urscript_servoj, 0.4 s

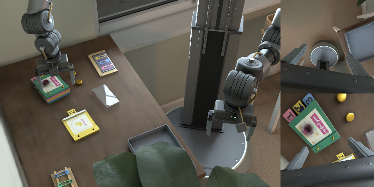R joints 5 67 -42 81 -51 -18 -120, 292 -581 74, 0 0 -100, -41 91 0, 110. L joints 21 -8 -26 83 10 -106 18, 508 64 179, 0 0 -100, 0 -100 0, 110. Torso joints 945. Base. Camera 1330 -50 1181, -68 -13 -72, -19 98 -1
servoj([0.0919, 1.1626, -0.7259, 1.4067, -0.8978, -0.3117, -2.0894]) # right
rq_move(0) # right
servoj([0.3737, -0.1373, -0.4598, 1.4508, 0.1758, -1.8493, 0.3067]) # left
rq_move(0) # left
set_torso([0.945])
set_base([0.000, 0.000, 0.0000])

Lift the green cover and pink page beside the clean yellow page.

servoj([0.1612, 1.1685, -0.8106, 1.3781, -0.8821, -0.2833, -2.4811]) # right
set_base([0.000, 0.000, 0.0001])
